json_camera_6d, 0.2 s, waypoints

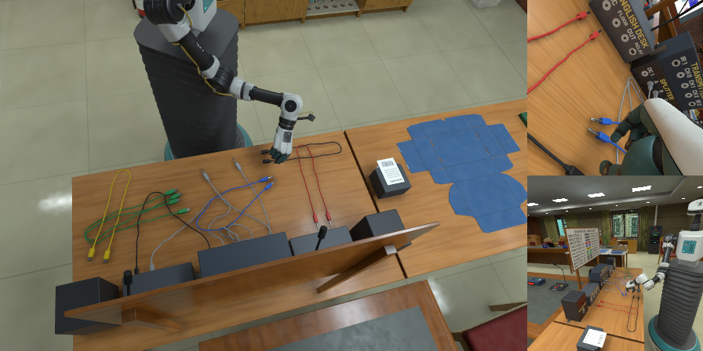R 48 -75 1326, -45 46 77, 17 89 -43, 14, tips 15 27 124, 15 68 125, 6 43 74, -10 41 66, -21 39 60. Base. Camera 1231, 8 -45 -89
{"arm": {"position": [0.048, -0.075, 1.326], "rotation": [0.878, 0.063, 0.474, 0.169, 0.887, -0.431], "gripper": 0.014, "thumb": [0.015, 0.027, 0.124], "index": [0.015, 0.068, 0.125], "middle": [0.006, 0.043, 0.074], "ring": [-0.010, 0.041, 0.066], "little": [-0.021, 0.039, 0.060]}, "base": [0.000, 0.000, 0.000]}

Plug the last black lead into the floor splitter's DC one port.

{"arm": {"position": [0.048, -0.074, 1.325], "rotation": [0.878, 0.063, 0.474, 0.169, 0.886, -0.431], "gripper": 0.014, "thumb": [0.015, 0.027, 0.124], "index": [0.015, 0.067, 0.126], "middle": [0.006, 0.043, 0.075], "ring": [-0.010, 0.040, 0.065], "little": [-0.021, 0.039, 0.060]}, "base": [-0.018, 0.027, -0.037]}
